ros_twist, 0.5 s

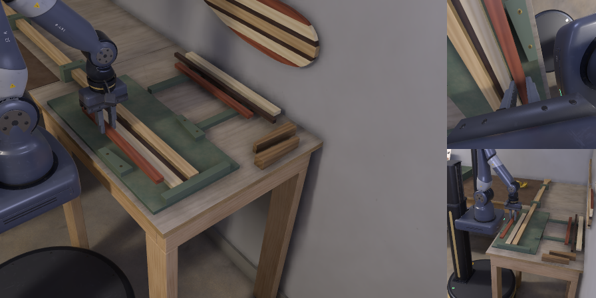R 280 -25 913, -1 0 -100, -100 1 1, 21. Base. Camera -167 -933 1670, 53 55 -64, 76 -65 7

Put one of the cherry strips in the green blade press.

twist: {linear: {x: 0.002, y: -0.008, z: -0.051}, angular: {x: 0.00, y: 0.00, z: 0.02}}
gripper: {position: 0.000}
cmd_vel: {linear: {x: 0.000, y: 0.000}, angular: {z: 0.000}}
